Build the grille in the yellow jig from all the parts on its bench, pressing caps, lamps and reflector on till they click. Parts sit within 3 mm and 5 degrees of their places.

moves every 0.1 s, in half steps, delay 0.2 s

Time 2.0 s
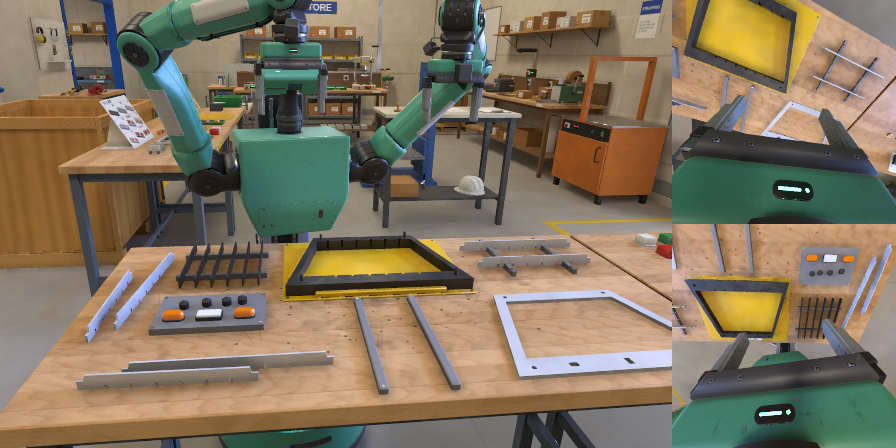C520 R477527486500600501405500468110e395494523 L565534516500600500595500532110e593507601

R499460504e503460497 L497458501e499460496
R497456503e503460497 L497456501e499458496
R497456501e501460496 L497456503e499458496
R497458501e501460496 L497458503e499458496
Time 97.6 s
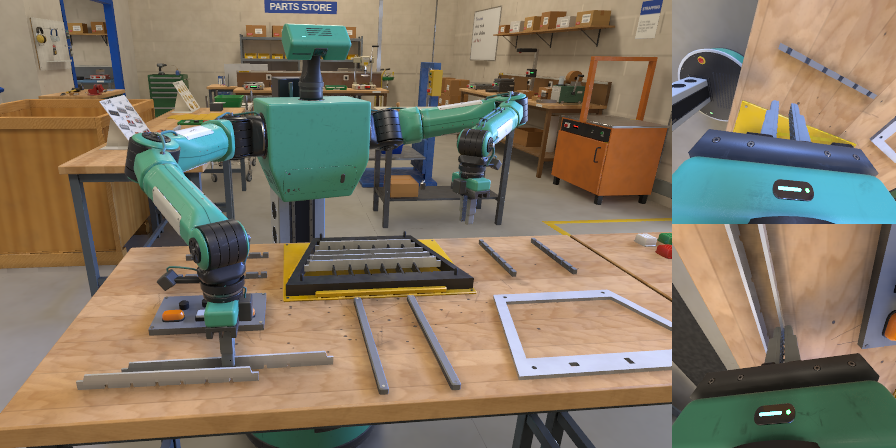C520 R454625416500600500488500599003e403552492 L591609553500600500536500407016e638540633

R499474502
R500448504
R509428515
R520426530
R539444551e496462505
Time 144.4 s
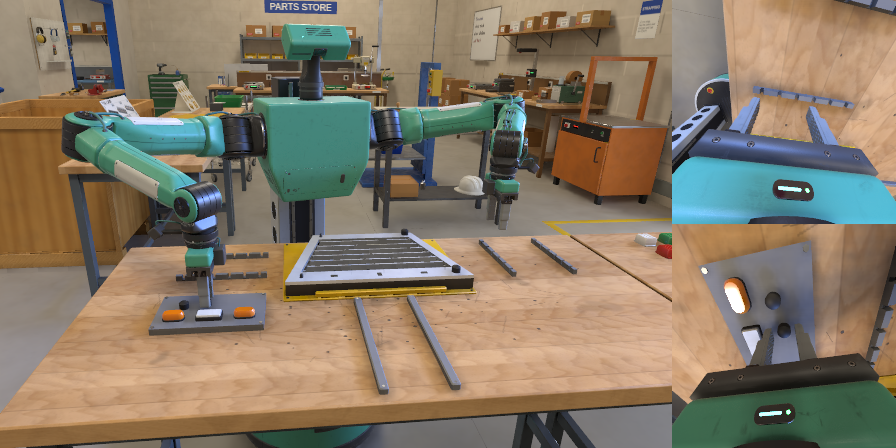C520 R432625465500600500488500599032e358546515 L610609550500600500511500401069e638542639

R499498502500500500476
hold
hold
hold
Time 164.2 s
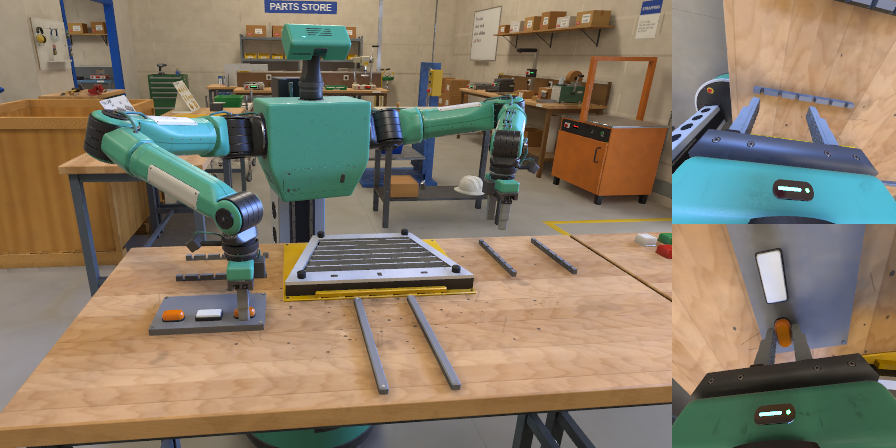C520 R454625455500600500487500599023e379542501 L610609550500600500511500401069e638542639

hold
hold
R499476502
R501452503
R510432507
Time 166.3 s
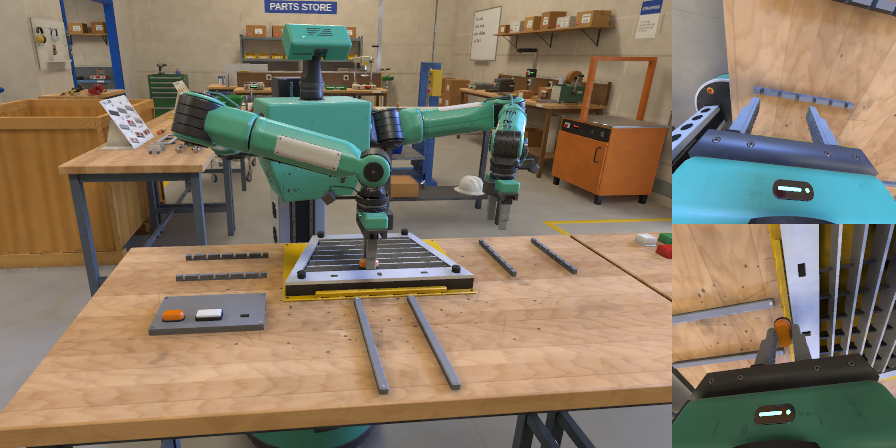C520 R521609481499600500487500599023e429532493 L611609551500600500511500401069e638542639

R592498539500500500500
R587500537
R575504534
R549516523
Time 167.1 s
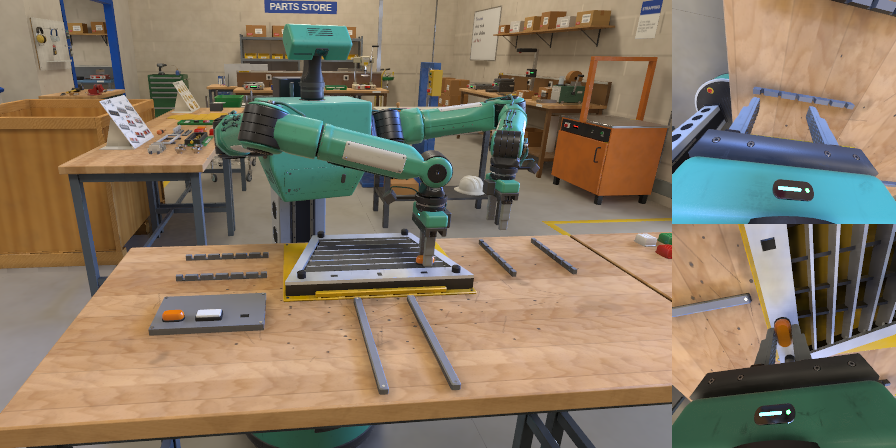C520 R552613493499600500488500599023e461537500 L611609551500600500511500401069e638542639

hold
hold
hold
hold
R496498500
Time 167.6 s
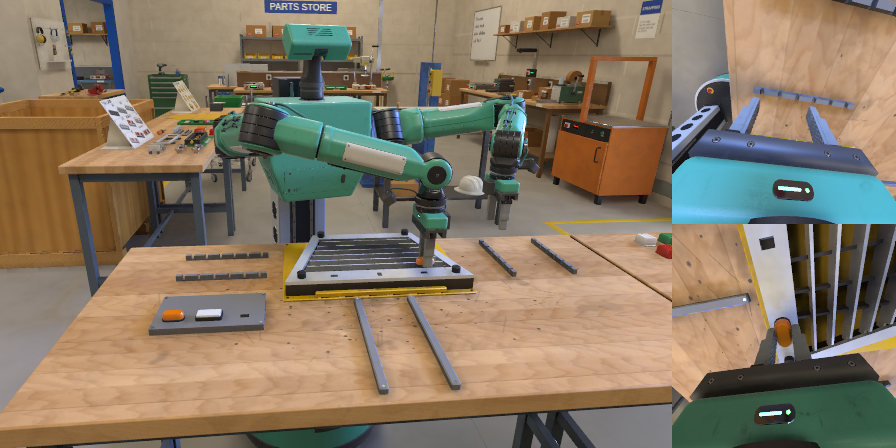C520 R552613493500600500488500599023e461537500 L611609551500600500511500401069e638542639

hold
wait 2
R497506501
R497514501
R499516502
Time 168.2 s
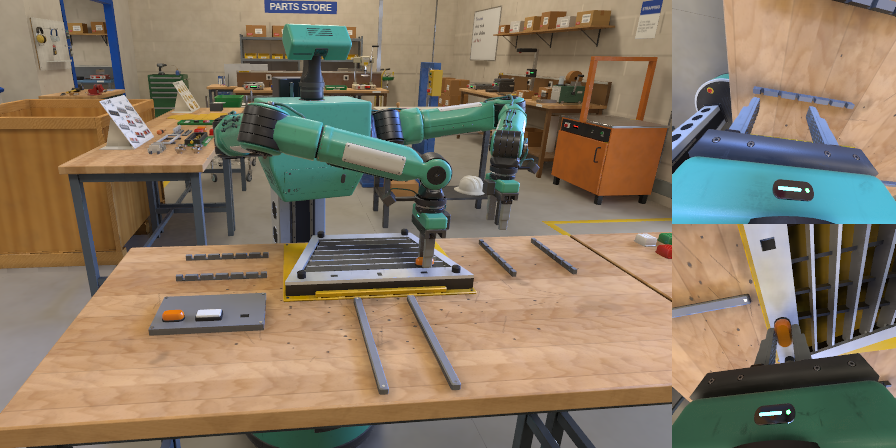C520 R551613493500600500488500599023e461537500 L611609551500600500511500401069e638542639

R499514502
R497512501
R497508501
hold
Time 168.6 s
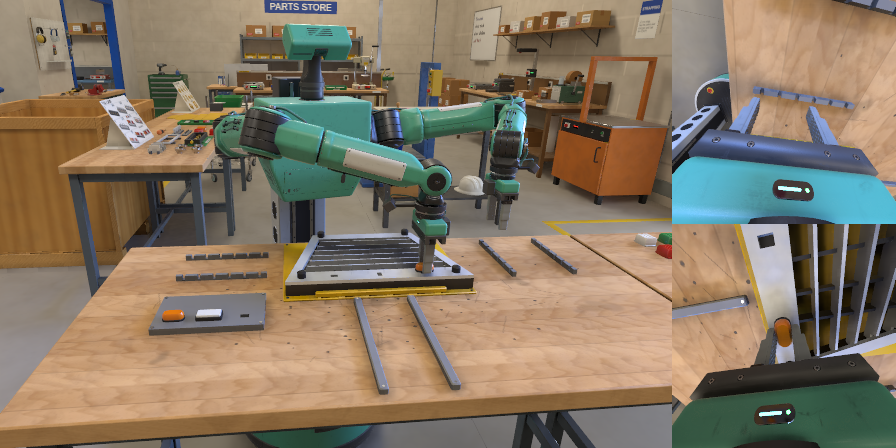C520 R552617493500600500488500599023e462539499 L611609551500600500511500401069e638542639

R497500501
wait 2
R497512501
R497522501
R497524501
R497522501
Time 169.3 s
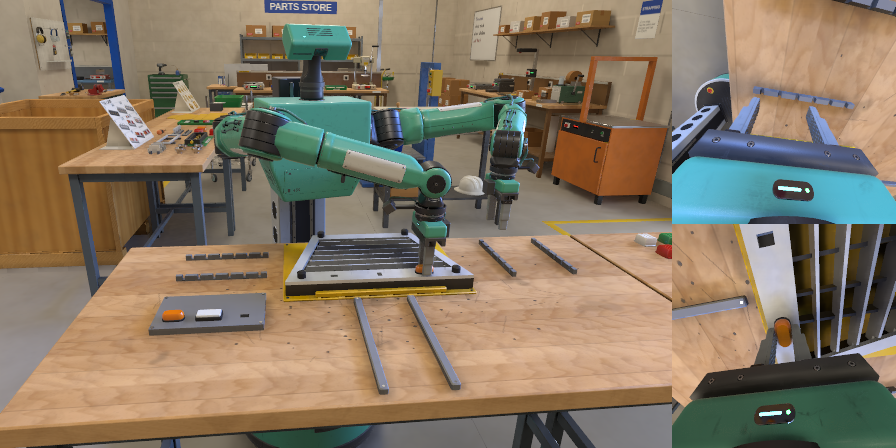C520 R552618493500600500488500599023e462540499 L610609551500600500511500401069e638542639

R497512501500500500500
R497504501
R497500501
R497496501
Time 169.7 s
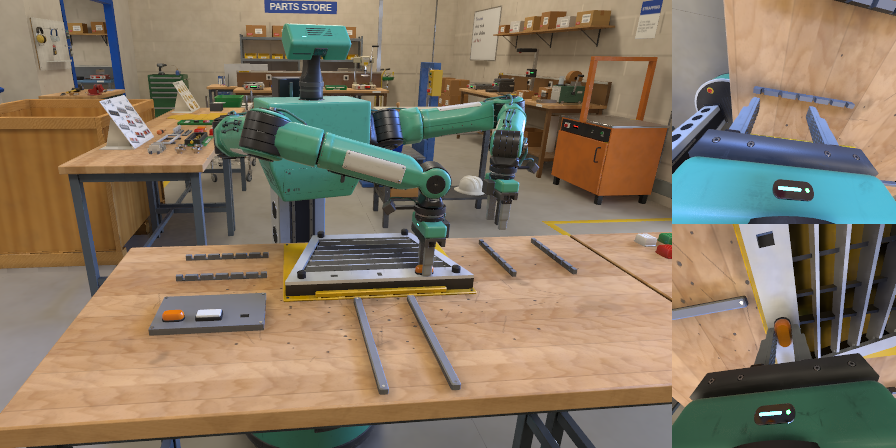C520 R551618493500600500488500599023e462540499 L610609551500600500511500401069e638542639

R497494501
hold
hold
R497496501500500500513
hold
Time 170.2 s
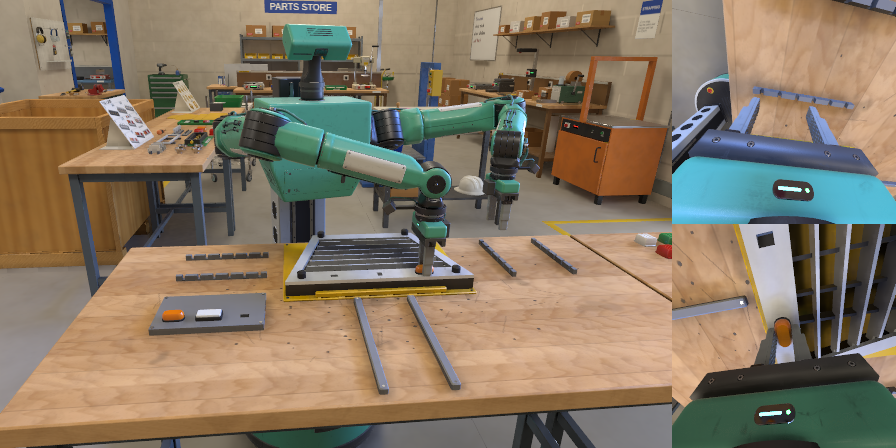C520 R552618493500600500488500599023e462540499 L611609550500600500511500401069e638542639

hold
hold
R497498501
hold
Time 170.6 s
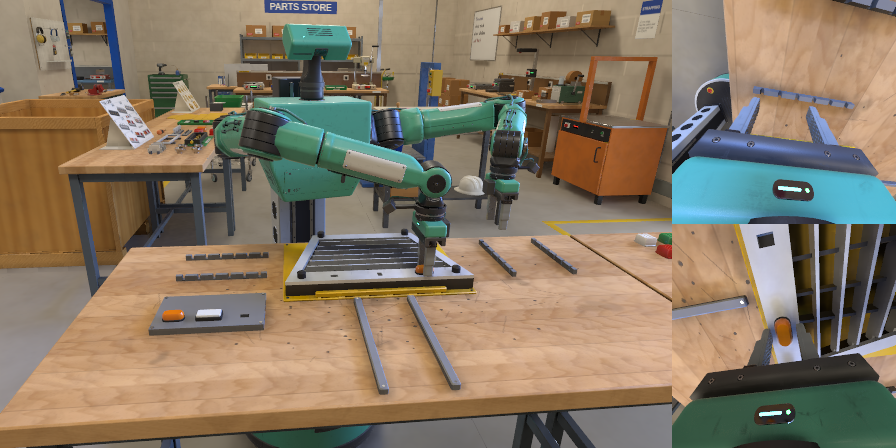C520 R552618493500600500488500599036e462540499 L611609551500600500511500401069e638542639

hold
R491478501500500500503e499486502
R482462497
R454468485
R424484474
R404494466
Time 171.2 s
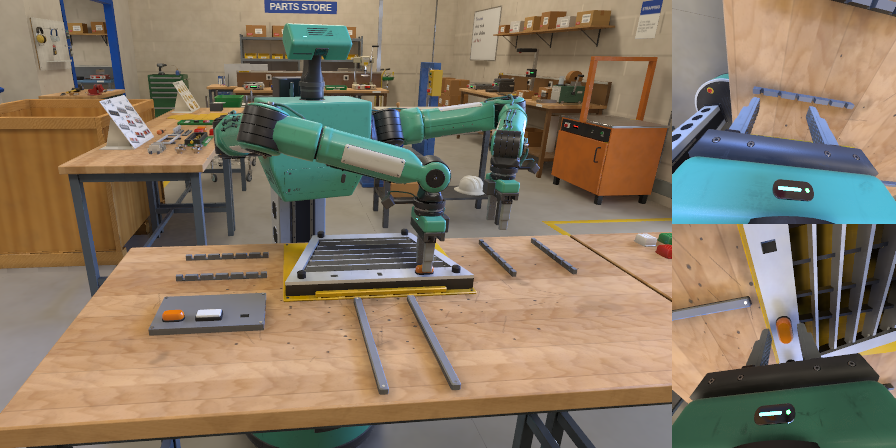C520 R550614493499600500488500599039e460536499 L611609551500600500511500401069e638542639

R396496465
R394498464
R394498464e407494489
R394500464e406492495
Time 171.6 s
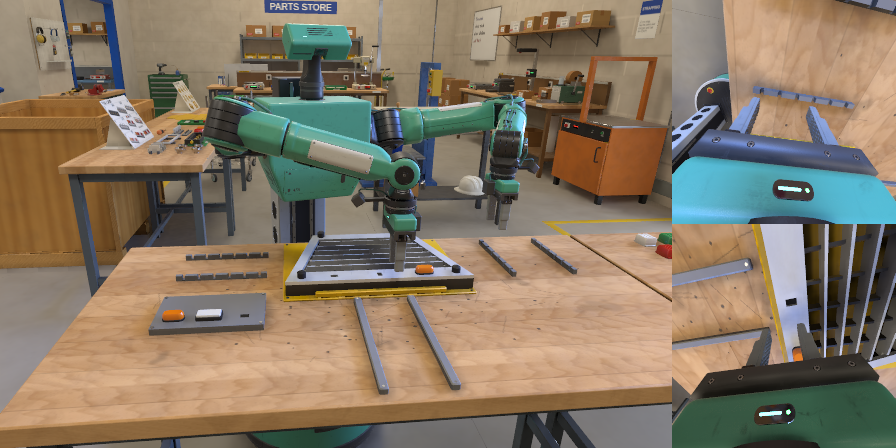C520 R531612486500600500488500599039e442534494 L610609550500600500511500401069e638542639

R394498464500498500500
R394498464
R394498464
R394498464
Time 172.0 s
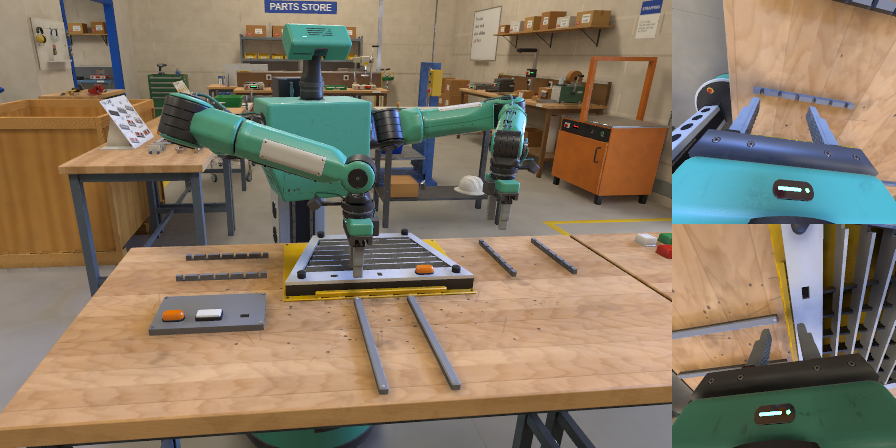C520 R508612478500600500487500599039e420532493 L611609551500600500511500401069e638542639

R394498464e415504516
R392498463e418506520
R394498464e421508523
R396500465e426508525
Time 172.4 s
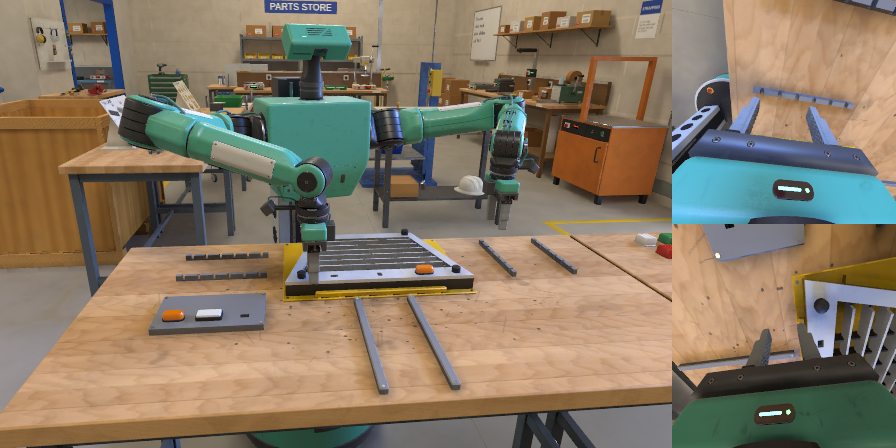C520 R482612469500600500487500599039e394534497 L610609551500600500511500401069e638542639

R394500462
R396498463500498500500
R396498465
R399500466
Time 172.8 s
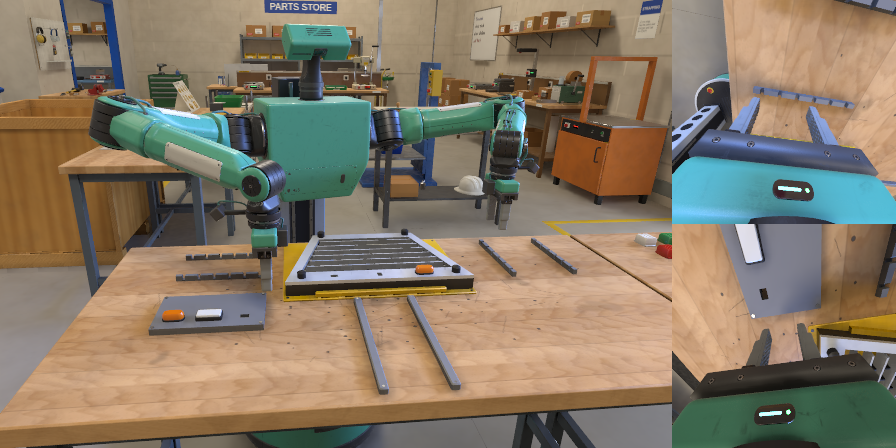C520 R462612462500600500487500599039e381535502 L610609551500600500511500401069e638542639

R407502469e454510526
R437516480
R468526489499500502500
R488520497
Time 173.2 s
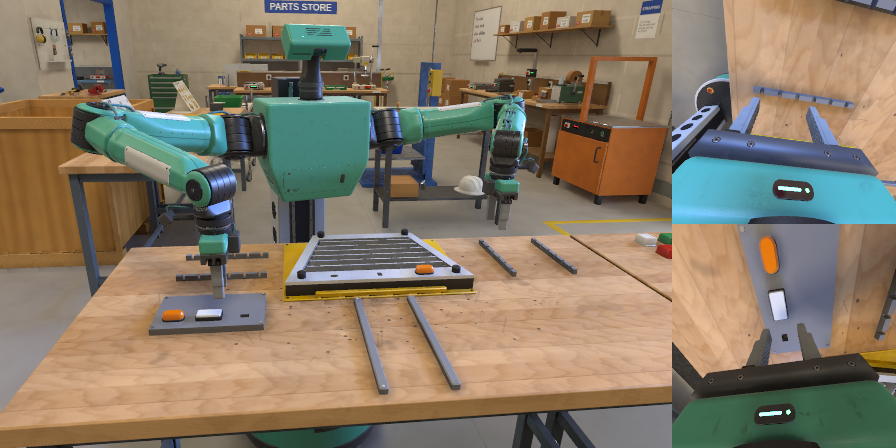C520 R440612454501600500486500599039e367539509 L610609550500600500511500401069e638542639

hold
hold
hold
hold
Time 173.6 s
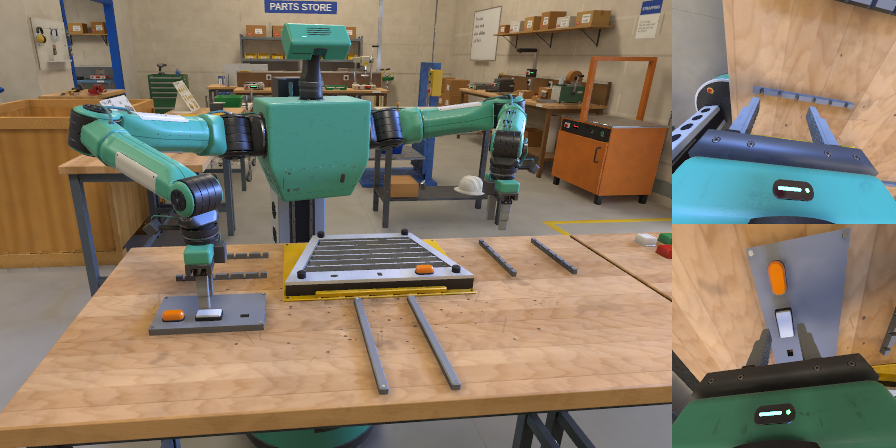C520 R436616453500600500486500599039e366541509 L610609550500600500511500401069e638542639

hold
R502498501
hold
hold
hold
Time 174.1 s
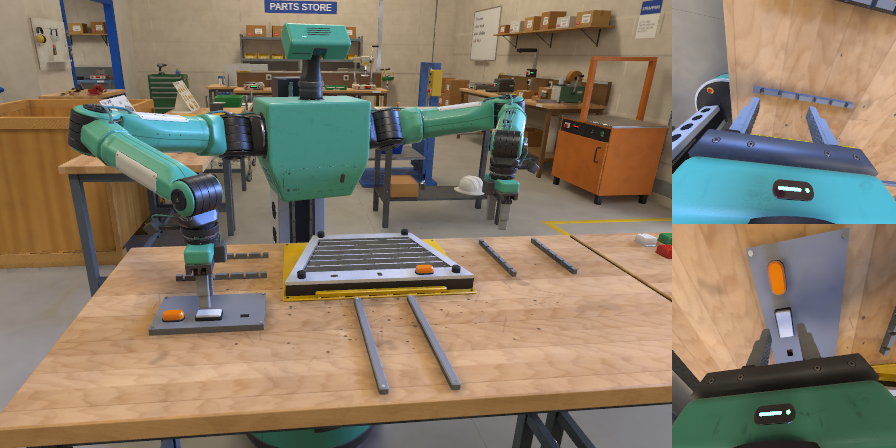C520 R436616453500600500486500599039e366540509 L610609550500600500511500401069e638542639

R501518503500502500500
R500538504500504500500
R498542504500504500500
R499534502
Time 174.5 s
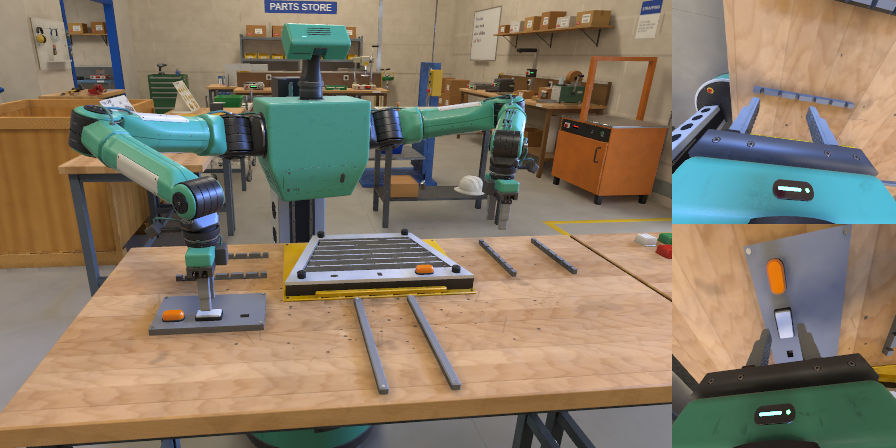C520 R437619453500600500487500599039e366541509 L610609551500600500511500401069e638542639

R499518502
hold
hold
R499498502500500500475
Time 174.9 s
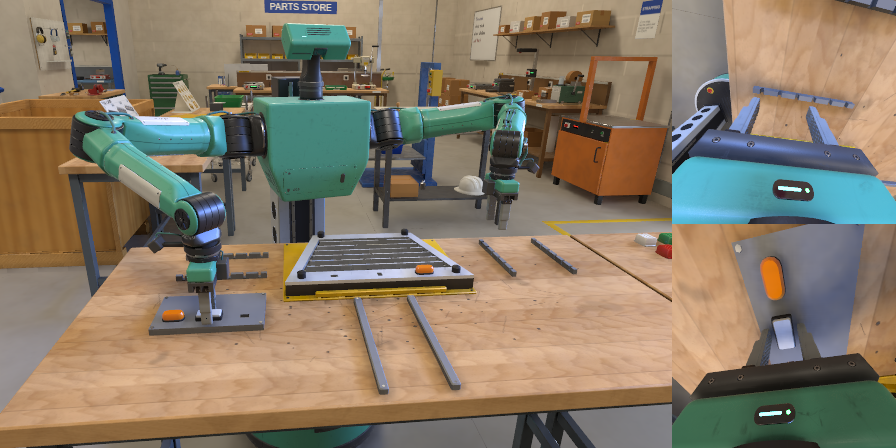C520 R436625453500600500488500599039e367544508 L610609550500600500511500401069e638542639

hold
hold
hold
hold
hold
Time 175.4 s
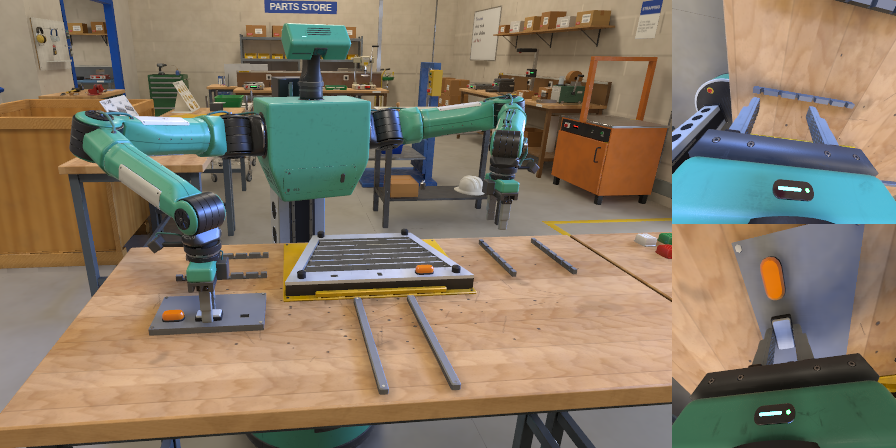C520 R436625453500600500488500599027e367544508 L610609550500600500511500401069e638542639

R499474502
R501450503
R514432508e506470502
R529428514
R556446526500500500500
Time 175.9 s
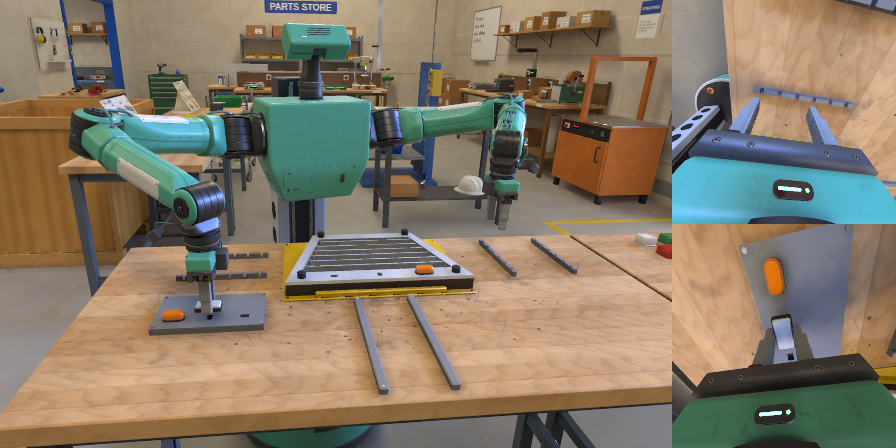C520 R437618453500600500488500599027e366542509 L610609550500600500511500401069e638542639

R580472536
R591490541
R595498542e563484468
R596498545e567484470
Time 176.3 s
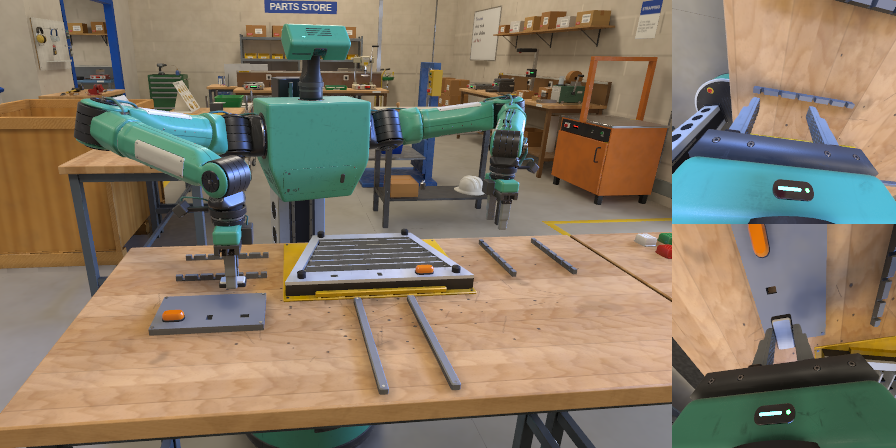C520 R451609459500600500488500599027e372537506 L610609551500600500511500401069e638542639

R596498545e573488470
R597498543e577490472
R595498542e580490475
R594498544e581492478
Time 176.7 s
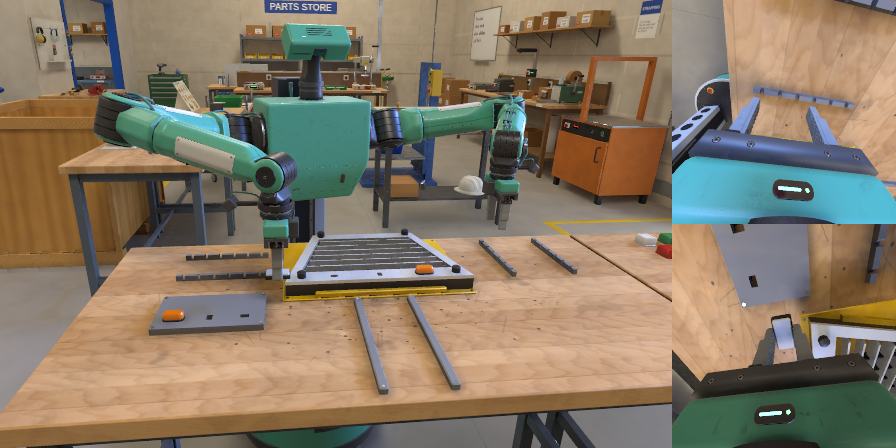C520 R473609468500600500488500599027e386533500 L610609551500600500511500401069e638542639

R594498544e584494481
R593498542e587494485
R595500542e590498488
R594498544e594498492
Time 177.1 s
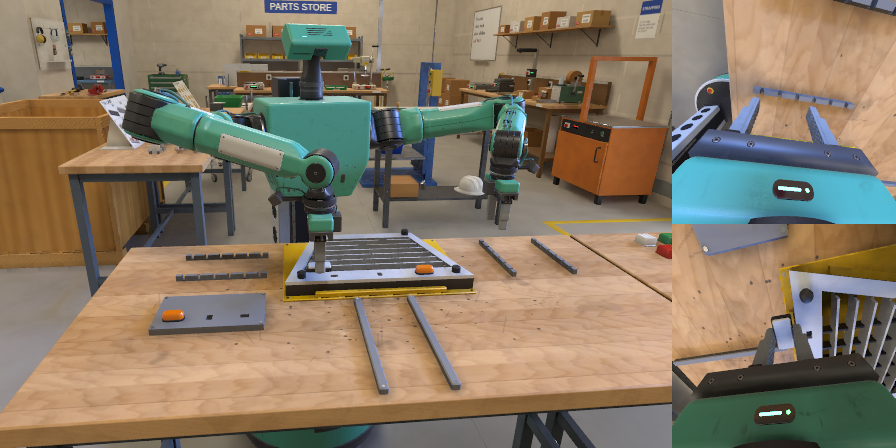C520 R494609477500600500488500599027e404531495 L610609551500600500511500401069e638542639

R592498543
R589500542
R578504537
R553514524
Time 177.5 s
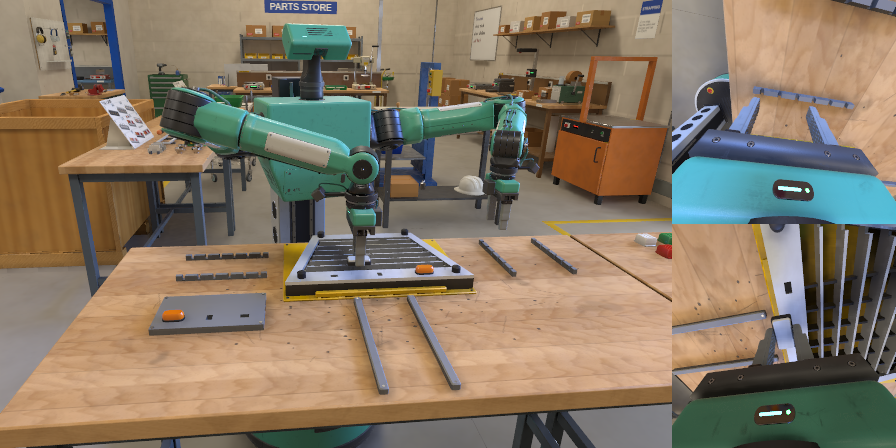C520 R517609487499600500488500599027e428530494 L611609551500600500511500401069e638542639

R525524513
R505518504
hold
R497498501
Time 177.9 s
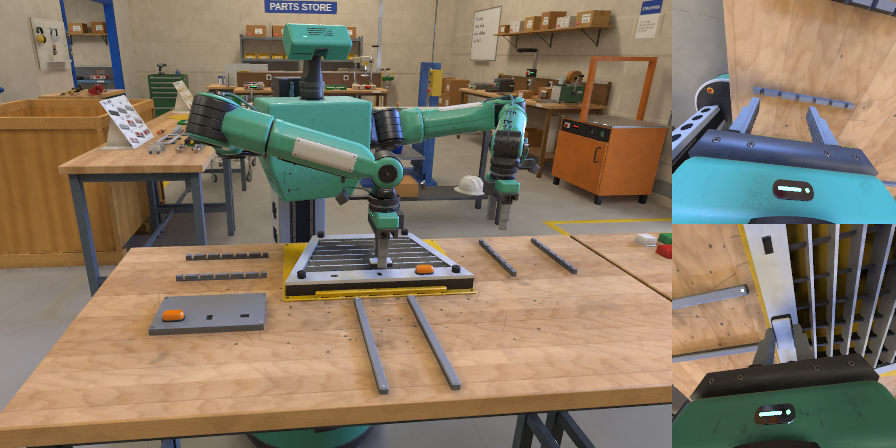C520 R525613491499600500488500599027e436532494 L611609551500600500511500401069e638542639

hold
hold
hold
R496498500
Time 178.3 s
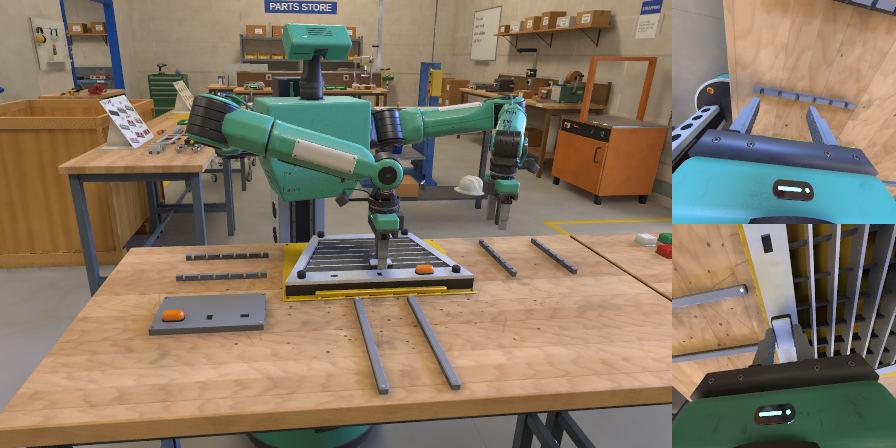C520 R526613491500600500488500599027e436533494 L611609551500600500511500401069e638542639

hold
R496498500
hold
hold
hold
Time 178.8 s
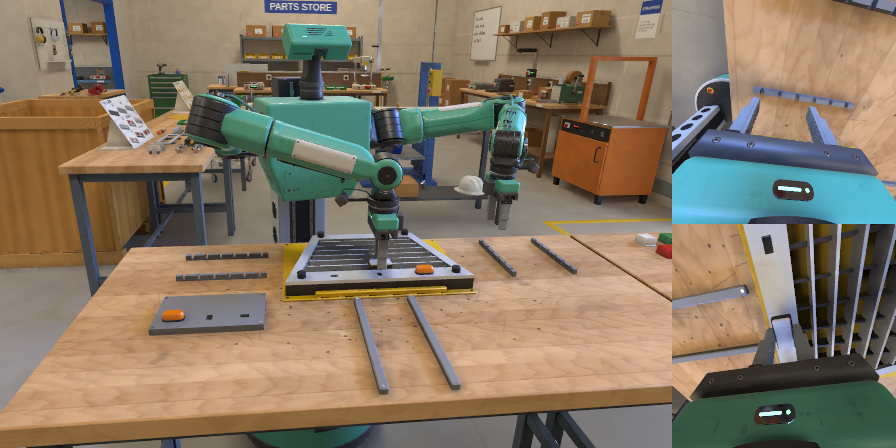C520 R525613490500600500488500599027e436533494 L611609551500600500511500401069e638542639

R497506501
R497516501
R499518502499500497500
R499514502
R497510501
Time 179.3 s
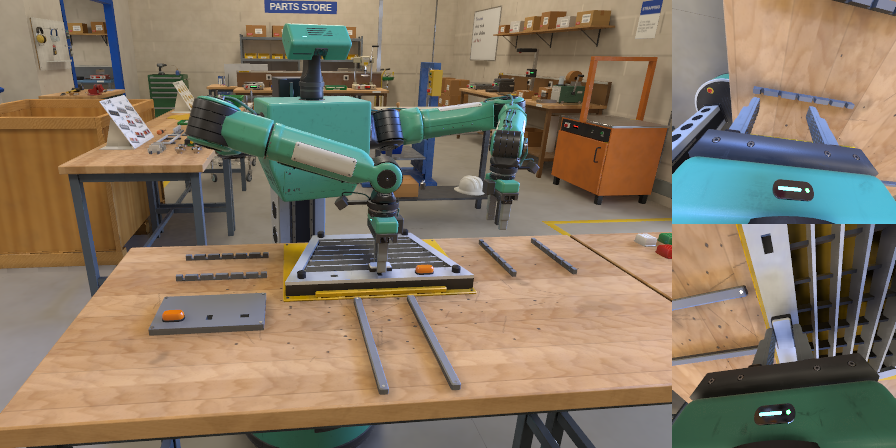C520 R525615490500600500488500599027e436534493 L611609551500600500511500401069e638542639

R497508501
R497504501
hold
R497500501
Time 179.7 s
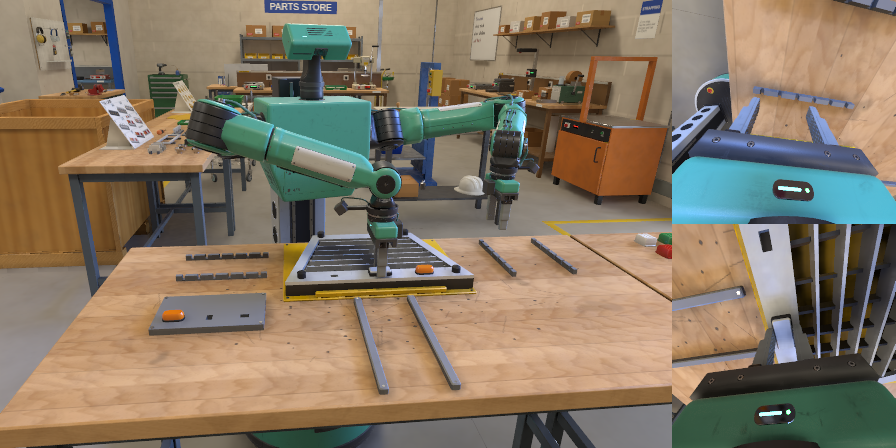C520 R525618490501600500488501599027e436535493 L611609551500600500511500401069e638542639

hold
R497502501
R497512501
R497522501
R497524501
R497520501
R497512501
R497504501
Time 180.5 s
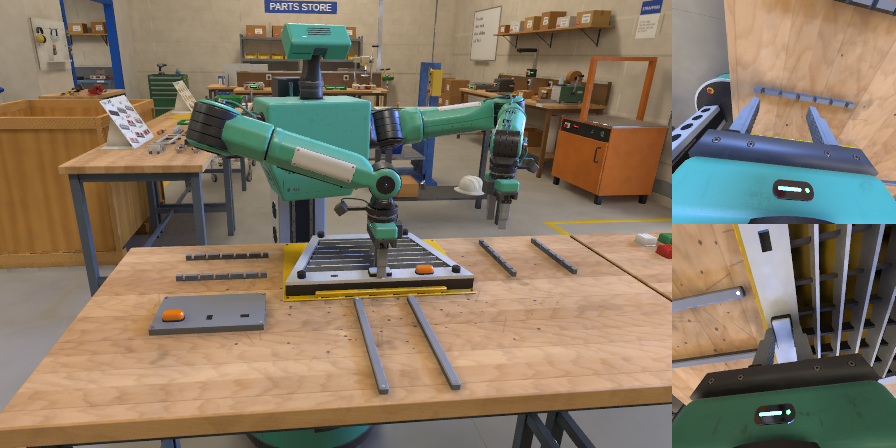C520 R525618490501600499488501599027e437536493 L610609551500600500511500401069e638542639

R497498501
R497494501500500500500
hold
hold
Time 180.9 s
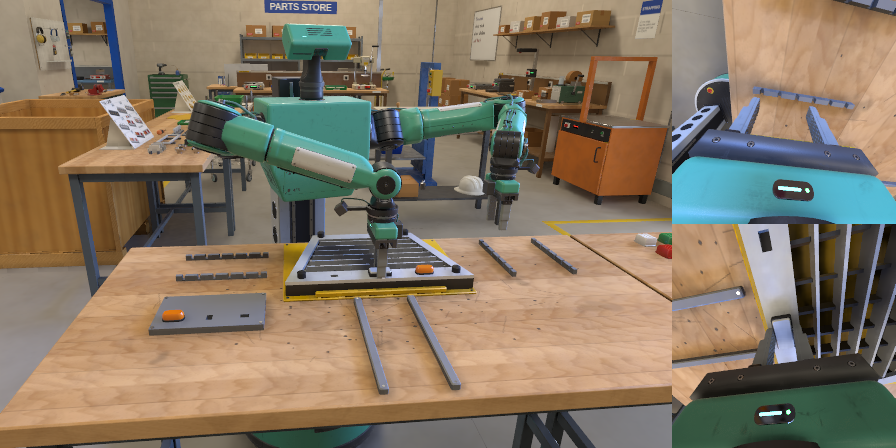C520 R525618490501600500488501599027e436536493 L611609550500600500511500401069e638542639

R497494501500500500513
hold
hold
hold
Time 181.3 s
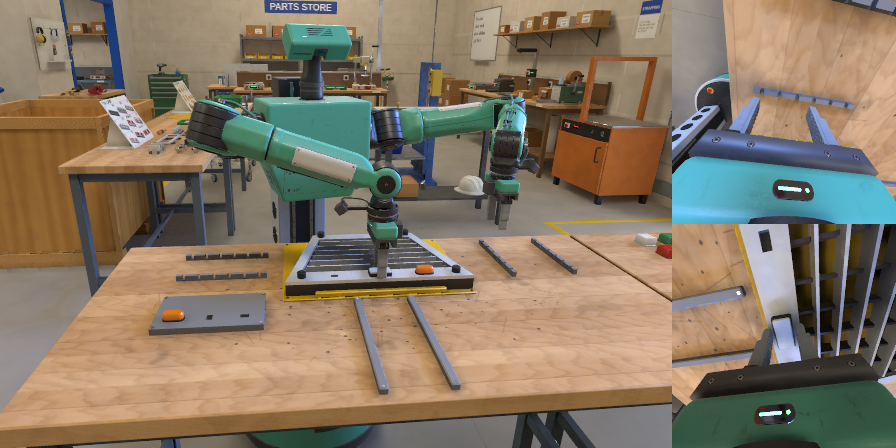C520 R525617490501600499488501599040e436535493 L611609551500600500511500401069e638542639

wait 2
R494480500500500500495e498486504
R484464497
R460468487
R433484478
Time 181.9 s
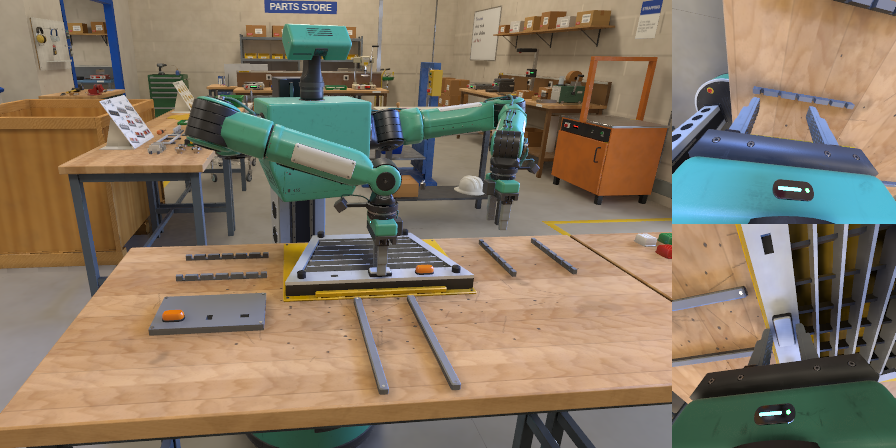C520 R525615490500600499488501599035e436534493 L611609550500600500511500401069e638542639

R412494467500498500500
R403498463
R402500465e412502504
R402500465e414500509
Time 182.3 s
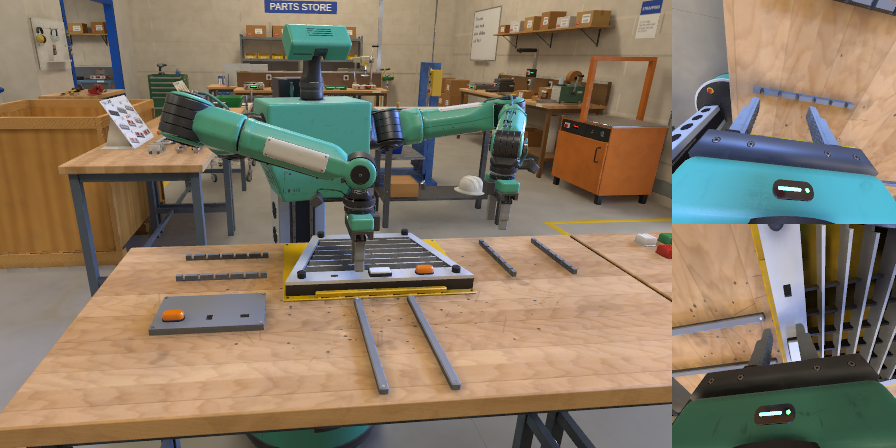C520 R509612484501600499488501599035e423531493 L610609550500600500511500401069e638542639

R402498465e417504513
R400498464502498501500e415508516
R400498464
R400500464
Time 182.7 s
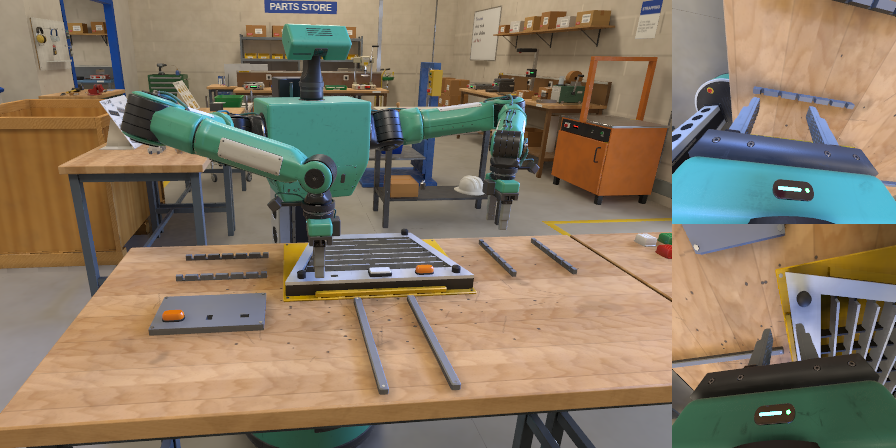C520 R488612477501600500487500599035e403532495 L611609551500600500511500401069e638542639

R400500464
R400498464499498502500
R400498464e436508529
R404500466e439508531
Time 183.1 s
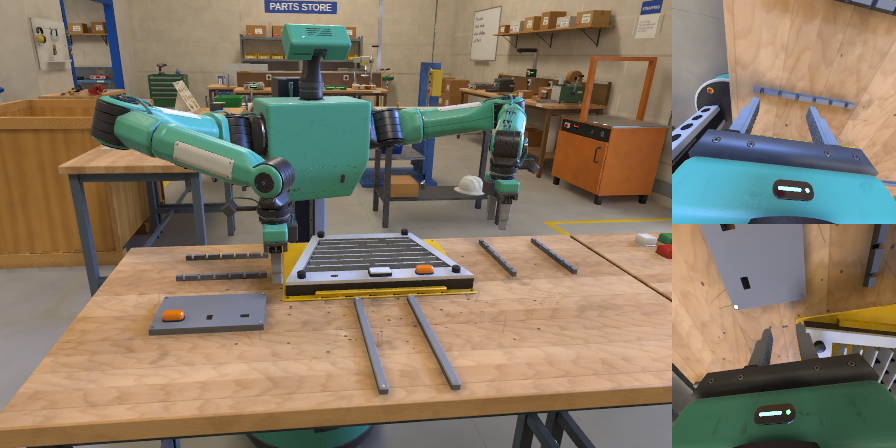C520 R464612468500600500486500599035e380536502 L610609550500600500511500401069e638542639

R402498465e441514532
R402498465e445512533
R403498463500498500500
R404500464
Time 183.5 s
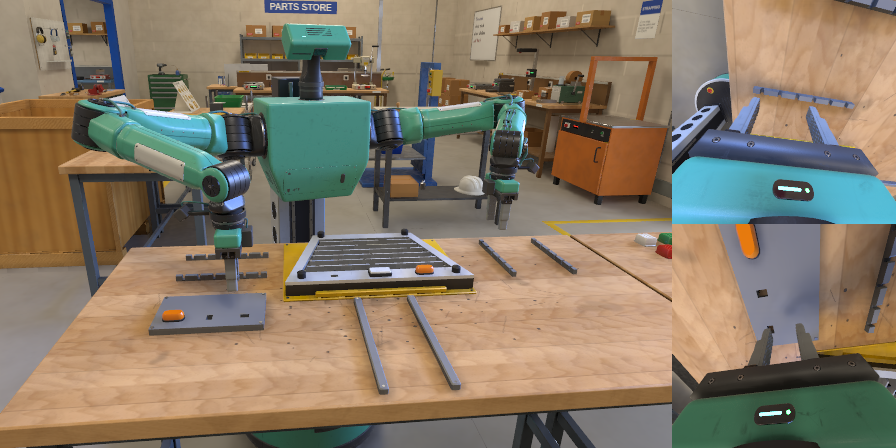C520 R445612461500600500486500599035e369537508 L610609551500600500511500401069e638542639

R407502467
R417504471499500502500
R445516481
R473524491
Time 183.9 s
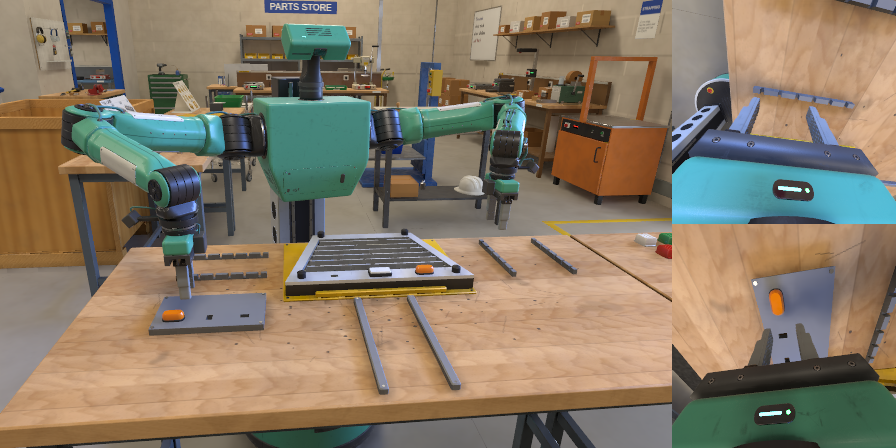C520 R424612453501600500485500599035e358541515 L610609550500600500511500401069e638542639

R490518498
hold
hold
hold
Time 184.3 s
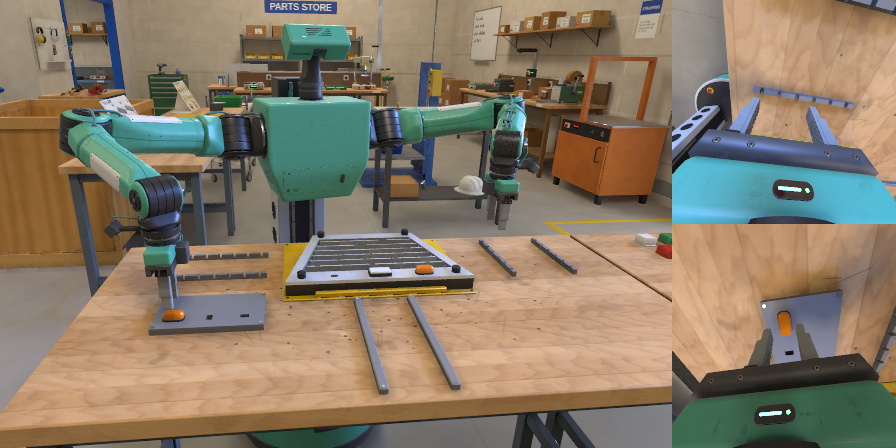C520 R419616451500600500484500599035e356544517 L610609550500600500511500401069e638542639

hold
hold
R502498501
R504498502
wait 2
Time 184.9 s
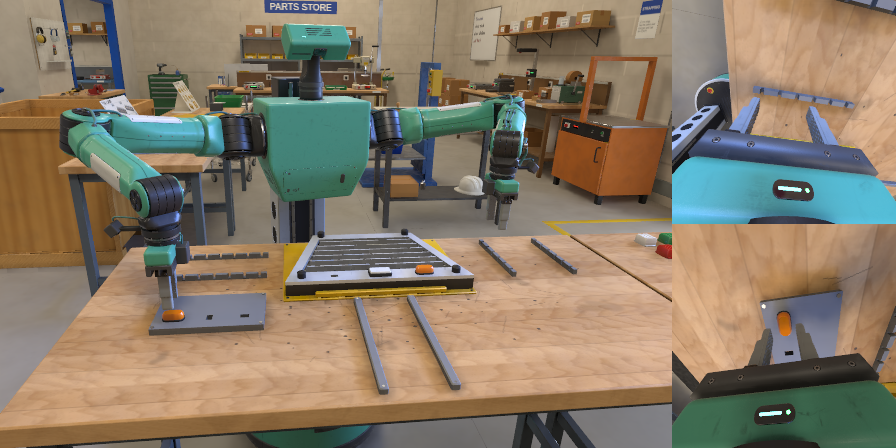C520 R419616451500600500484500599035e356544517 L610609550500600500511500401069e638542639

hold
R499510502500502500500
R499524502500504500500e507500494
R499528502
